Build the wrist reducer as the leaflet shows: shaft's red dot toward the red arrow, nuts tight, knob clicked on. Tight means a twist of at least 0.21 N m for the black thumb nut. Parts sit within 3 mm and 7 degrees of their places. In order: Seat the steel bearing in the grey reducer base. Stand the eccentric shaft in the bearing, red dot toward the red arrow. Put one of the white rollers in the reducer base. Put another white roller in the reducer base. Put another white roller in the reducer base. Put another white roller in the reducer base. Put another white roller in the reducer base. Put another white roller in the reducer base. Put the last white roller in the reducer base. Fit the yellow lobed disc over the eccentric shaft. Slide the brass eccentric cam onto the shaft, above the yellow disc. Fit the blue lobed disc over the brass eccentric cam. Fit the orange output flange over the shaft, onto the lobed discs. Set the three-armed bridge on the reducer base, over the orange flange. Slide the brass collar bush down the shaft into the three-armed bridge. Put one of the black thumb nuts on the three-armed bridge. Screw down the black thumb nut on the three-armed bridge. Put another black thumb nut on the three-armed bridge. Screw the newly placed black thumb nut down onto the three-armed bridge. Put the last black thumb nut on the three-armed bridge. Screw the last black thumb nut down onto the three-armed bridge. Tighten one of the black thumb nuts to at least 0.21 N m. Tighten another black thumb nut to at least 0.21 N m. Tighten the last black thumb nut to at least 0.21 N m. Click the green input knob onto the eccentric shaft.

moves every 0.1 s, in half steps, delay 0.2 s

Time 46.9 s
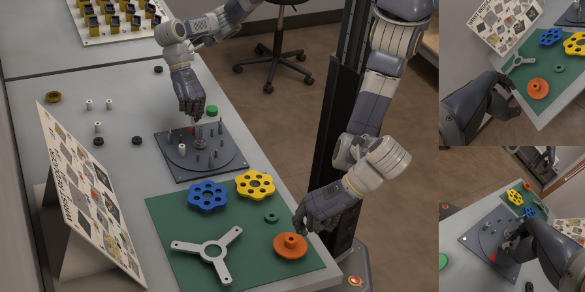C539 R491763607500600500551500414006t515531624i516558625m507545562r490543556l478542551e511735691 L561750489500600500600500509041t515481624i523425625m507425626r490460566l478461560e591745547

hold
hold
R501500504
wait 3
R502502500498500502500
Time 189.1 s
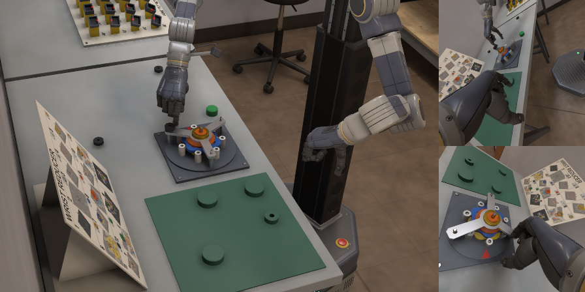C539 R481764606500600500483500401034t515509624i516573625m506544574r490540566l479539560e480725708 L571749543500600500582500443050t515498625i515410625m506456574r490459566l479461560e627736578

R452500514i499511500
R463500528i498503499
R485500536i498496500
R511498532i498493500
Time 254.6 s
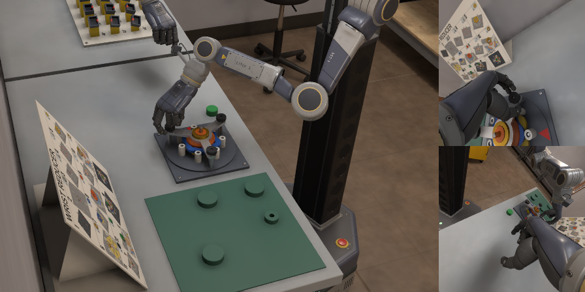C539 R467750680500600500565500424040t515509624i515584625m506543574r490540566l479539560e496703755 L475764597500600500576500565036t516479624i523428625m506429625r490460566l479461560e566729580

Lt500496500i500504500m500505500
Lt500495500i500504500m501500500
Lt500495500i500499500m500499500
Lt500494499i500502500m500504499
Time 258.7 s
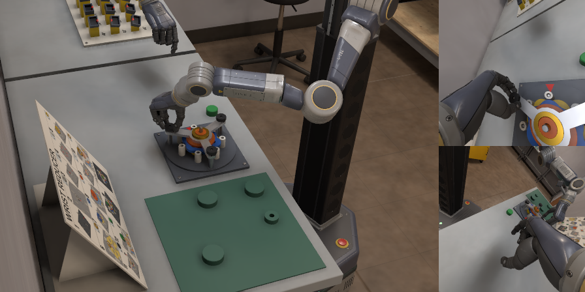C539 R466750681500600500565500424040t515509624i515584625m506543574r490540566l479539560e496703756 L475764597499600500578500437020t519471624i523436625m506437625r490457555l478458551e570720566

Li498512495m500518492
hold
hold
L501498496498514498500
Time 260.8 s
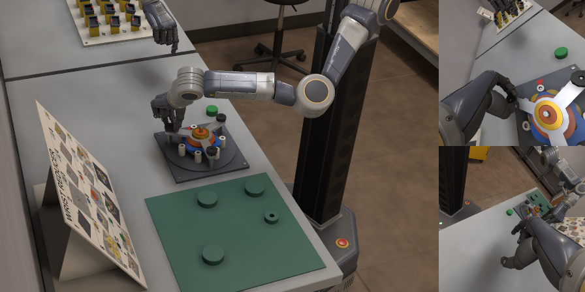C539 R467750680500600500565500424040t515509624i515584625m506543574r490540566l479539560e496703755 L477765598500600501556501417015t514469623i523444623m506435626r490457555l478458551e565717568

L502498502500500500500
hold
Lt494472488i499506497
hold
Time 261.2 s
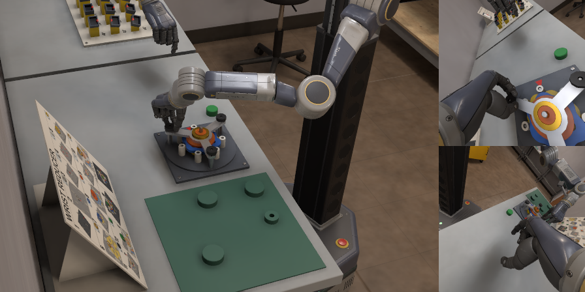C539 R467750680500600500565500424040t515509624i515584625m506543574r490540566l479539560e496703755 L477765598500600502556501417014t513469623i523445623m506434626r490457555l478458551e565717568

hold
Lt496483494i500501499m500512495
Lt500498500i500499501m500501500
Lt500501500i500497501m500499500
Lt500502500i500496501m500497500
Lt499502499i500495500m500496499
Lt499506500i501490502m500493500r500501502l500501501
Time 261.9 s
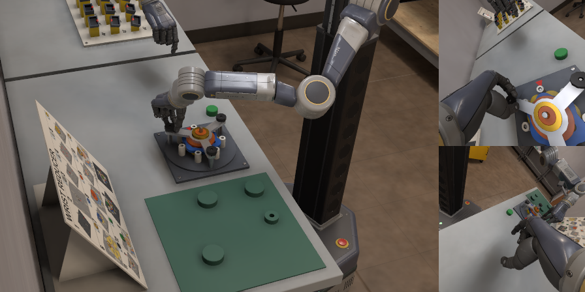C539 R467750680500600500565500424040t515509624i515584625m506543574r490540566l479539560e496703756 L477764599500600502556501417017t514472624i522446622m506433626r490457555l478458551e565717568

Lt500509500i501486503m500494500r500502504l500501503
Lt501509501i501487503r500503505l501502506
Lt501504501i501491502r500501506
Lt501500501l500500502
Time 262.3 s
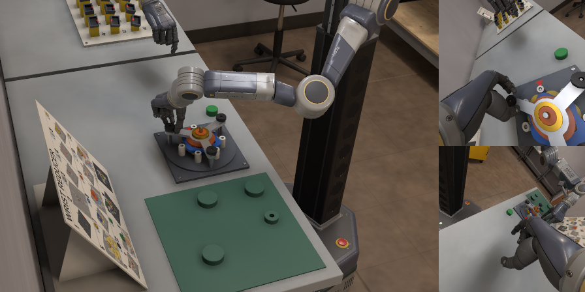C539 R466750681500600500565500424040t515509624i515584625m506543574r490540566l479539560e496703756 L477765599501600502556501417035t514479624i523433624m506426626r490458558l478460553e565717568

L499498496498492500500t501498500i500498500r500499503l500500502
L492496491496476501500r500500502
L492496490496454501500i500499500r500500502
L499496494498432500500i500499500l501500502
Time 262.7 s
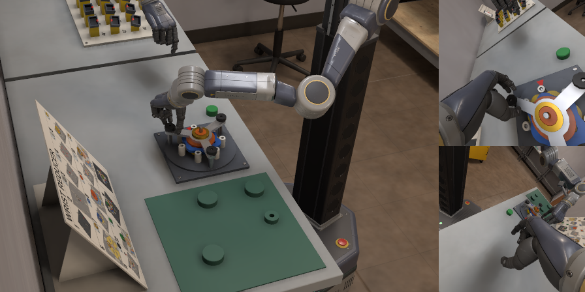C539 R467750681500600500565500424040t515509624i515584625m506543574r490540566l479539560e496703756 L476764598500600501560500420040t515481625i524427626m506425626r490459564l478460557e565717568

L502496500500418500500r500501501
L502496502500414502500r500501501
L502496502500412502500e513522512
L502498502500408500500
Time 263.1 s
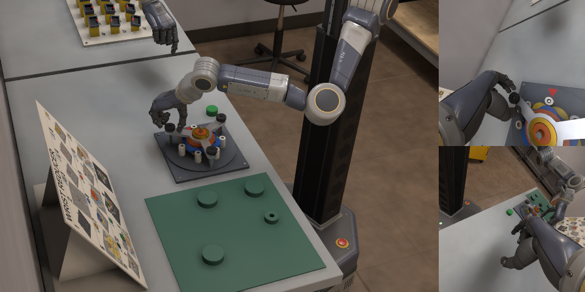C539 R467750680500600500565500424040t515509624i515584625m506543574r490540566l479539560e496703756 L475764597501600500592499461040t515480624i524426626m506425626r490460566l479461559e572722567

L502502502500406500500
L502502500498408500500
L502502500498418500500e457504538
L502502500498440500500
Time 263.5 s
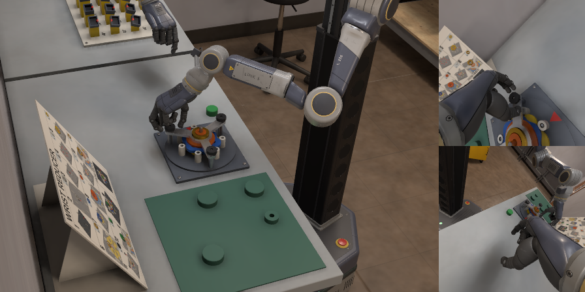C539 R467750681500600500565500424040t515509624i515584625m506543574r490540566l479539560e496703756 L475764597500600500596500530040t515480624i524426626m506425626r490460566l479461559e573727572

L504502499500462498500
L504500499500482498500
hold
hold
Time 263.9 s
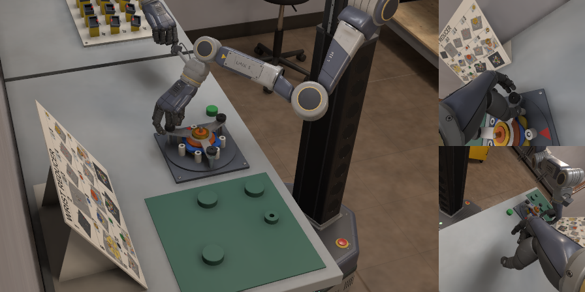C539 R466750681500600500565500424040t515509624i515584625m506543574r490540566l479539560e496703755 L475764597500600500576500564040t515480624i524426626m506425626r490460566l479461559e566728578

L504500499500500500500t500498500i500502500m500502500
Lt500495500i500506500m500506500
hold
L502498502t500496500i500506500m500506500
Lt500496500i500506500m500506500
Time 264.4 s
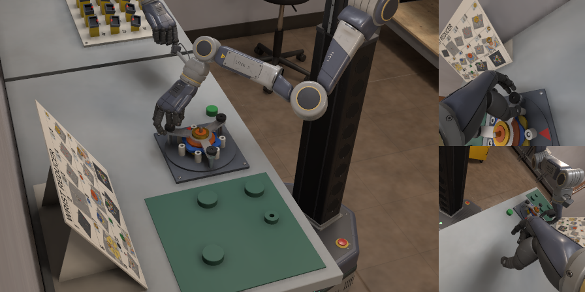C539 R467750680500600500565500424040t515509624i515584625m506543574r490540566l479539560e496703755 L475764597500600500576500565036t515478624i524428626m506428626r490460566l479461559e565728579

Lt500496500i500506500m500506500
Lt500496500i500501499m500500499
Lt500492498i499506498m500505498
Lt502479493i498512496m500511495r500500497l500500498
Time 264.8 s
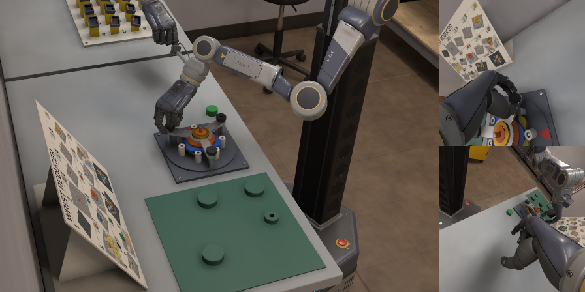C539 R466750680500600500565500424040t515509624i515584625m506543574r490540566l479539560e496703755 L475764597500600499576500565025t515474625i524434626m506434626r490460566l479461559e565728579

Lt503469487i497519494m499518492
Lt503468486i497519493m499518492r500500497l501500497
Lt503469488r500500497
Lt501477492i498514496m500513495r500500497l501500498
L504498499t501478492r500500497l500500498
Lt502474490i498516495m499515494r500500497l500500498
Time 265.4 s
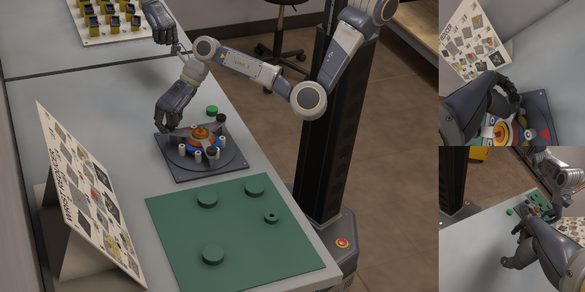C539 R466750680500600500565500424040t515509624i515584625m506543574r490540566l479539560e496703756 L475764597500600500576500565021t516471624i523435625m506435625r490460562l479461556e565728579

Lt501478492i499514496m499513495l500500498
L504498499500512500500t501475491i498515495m499514494r500499497l500499498
L504498499500530500500t501474490m500515494l500499498
L504498499500538500500t500475491m500513495
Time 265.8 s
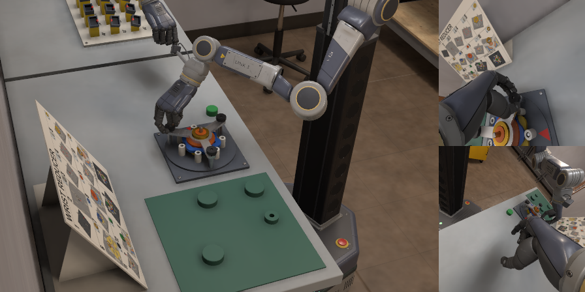C539 R466750681500600500565500424040t515509624i515584625m506543574r490540566l479539560e496703756 L475764597500600500576500565021t516471624i524435626m506435625r490460559l479460554e565728579

L504498501500538500500t500471489i498517494m500514494r499499499l500499499
L502498502500534500500t500468486i498519493m499515493
L503498503500530500500i498520493r500498499l500499499e513492483
L503498505500528502500m500513494
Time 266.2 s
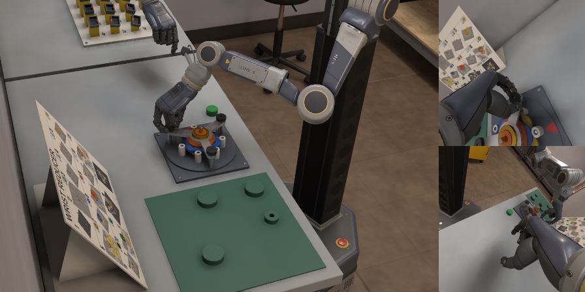C539 R467750680500600500565500424040t515509624i515584625m506543574r490540566l479539560e496703755 L475764596501600499590500544021t517471624i523434626m506437625r490459557l479459552e570729576

L503498503502526502500t498469487
L501498504502520500500
L501498504500514500500
L501498506500508500500t495469487
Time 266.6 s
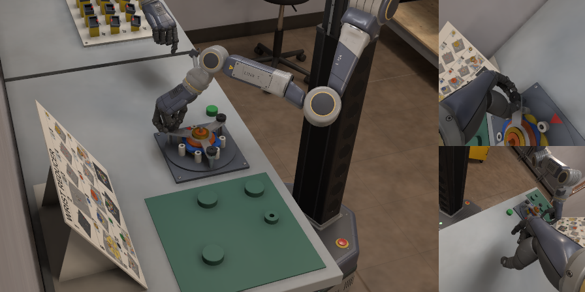C539 R467750680500600500565500424040t515509624i515584625m506543574r490540566l479539560e496703756 L475764596500600499597500525019t520470624i525434626m505438625r490457556l478458551e573728572

hold
Lt493469487
hold
hold
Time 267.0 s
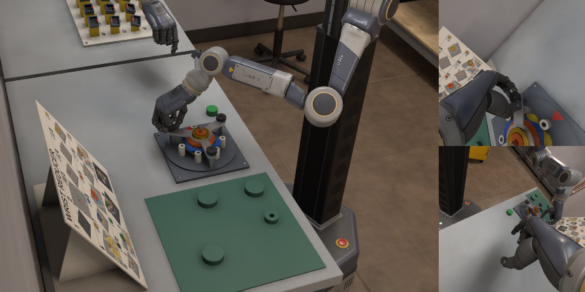C539 R467750680500600501565500424040t515509624i515584625m506543574r490540566l479539560e496703756 L475764596501600499598500520019t521470624i525434626m505438624r490457556l478458551e573727572

L501498506500510502500t492469487m500512495
L501498506500522502500
L501498506502528500500
L501498506502526500500t491470487
L501498506500522500500
